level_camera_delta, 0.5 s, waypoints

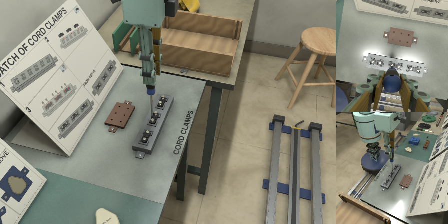R -40 507 643, 0 100 0, 25 0 97, 32. Camera 726, 0 71 70, 100 0 0

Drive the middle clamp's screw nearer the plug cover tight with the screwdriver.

R500500504501410500468
